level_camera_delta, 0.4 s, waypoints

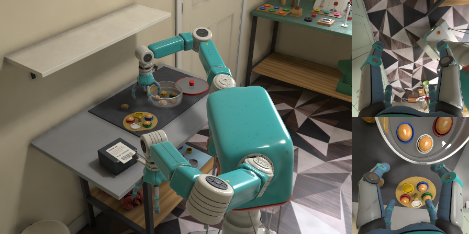R -145 983 1588, 0 100 1, 27 1 -96, 107, tips 0 -61 123, 60 0 123, 0 60 123, -60 0 124. L -68 935 897, -1 100 0, -8 0 100, 126, tips 0 73 123, 73 0 123, 0 -73 123, -73 0 123. Base. Camera 1081, 0 57 82, 100 0 0

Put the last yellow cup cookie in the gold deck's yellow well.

R499500534500504500474t500510500i481500500m500481500r517500500 L500500500 B500500500
